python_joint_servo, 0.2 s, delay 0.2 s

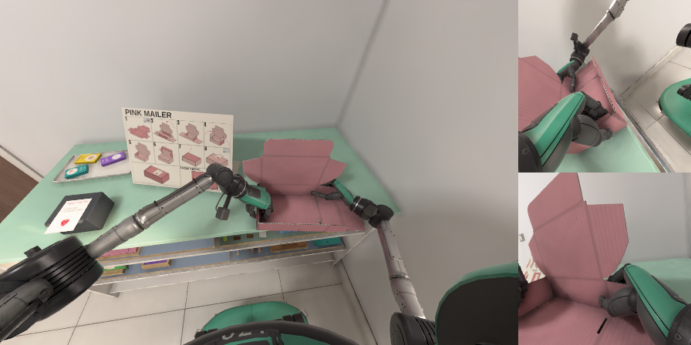R joints 4 13 23 76 101 -64 -50, 487 -282 39, 31 82 -47, 88 -7 47, 0, tips 15 44 123, 21 60 128, 4 55 126, -12 65 121, -28 67 109. L joints 49 22 -65 90 73 -65 -46, 407 -57 45, 0 0 -100, 13 99 0, 11, tips 12 -34 125, 22 -59 126, 4 -60 127, -13 -65 123, -28 -58 109. Torso joints 278. Base. Head -8 42. Camera 121 -12 572, 67 -10 -73, -14 -99 1
right.servo_j([0.062, 0.228, 0.409, 1.328, 1.769, -1.110, -0.864])
right.gripper.move(0.000)
right.move_thumb(0.015, 0.044, 0.123)
right.move_index(0.021, 0.060, 0.128)
right.move_middle(0.004, 0.055, 0.126)
right.move_ring(-0.012, 0.065, 0.121)
right.move_little(-0.028, 0.067, 0.109)
left.servo_j([0.847, 0.392, -1.128, 1.577, 1.280, -1.139, -0.800])
left.gripper.move(0.011)
left.move_thumb(0.012, -0.034, 0.125)
left.move_index(0.022, -0.059, 0.126)
left.move_middle(0.004, -0.060, 0.127)
left.move_ring(-0.013, -0.065, 0.123)
left.move_little(-0.028, -0.058, 0.109)
torso.move(0.278)
base.move(0.000, 0.000, 0.000)
head.move(-0.140, 0.732)

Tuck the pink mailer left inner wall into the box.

right.servo_j([0.065, 0.229, 0.411, 1.324, 1.772, -1.112, -0.871])
right.move_thumb(0.012, 0.059, 0.116)
right.move_index(0.020, 0.050, 0.125)
right.move_middle(0.004, 0.054, 0.125)
right.move_ring(-0.012, 0.064, 0.122)
right.move_little(-0.027, 0.067, 0.109)
left.servo_j([0.855, 0.368, -1.128, 1.532, 1.286, -1.136, -0.823])
left.gripper.move(0.018)
left.move_thumb(0.012, -0.030, 0.125)
left.move_index(0.022, -0.063, 0.125)
left.move_middle(0.004, -0.064, 0.126)
left.move_ring(-0.013, -0.068, 0.123)
left.move_little(-0.028, -0.064, 0.109)
